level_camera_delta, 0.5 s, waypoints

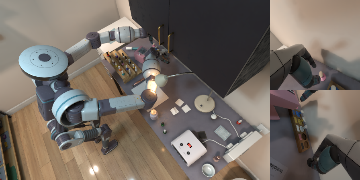R 109 1272 1060, 50 85 -19, 44 -6 90, 0, tips 21 45 153, 24 71 155, 9 56 79. L -20 1261 1334, 21 98 -1, -3 0 -100, 16, tips 22 -33 153, 23 -83 155, 9 -54 93. Base. Camera 1339, -13 85 51, 99 16 0

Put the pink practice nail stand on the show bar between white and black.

R495500570503485525500t502511497i502489496m500500500 L500500500500500500499t500499500i500500500m500500500 B500500500
